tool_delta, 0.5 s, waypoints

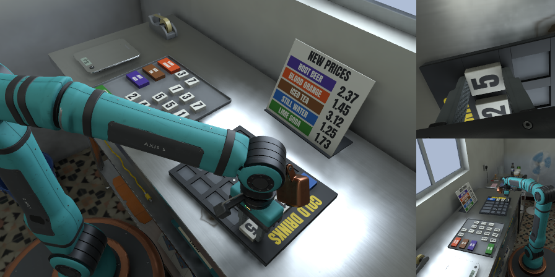R 99 700 413, 0 100 0, -67 0 74, 43. Camera 730, 0 70 71, 100 0 0

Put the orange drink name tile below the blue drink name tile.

R500500491500500500515
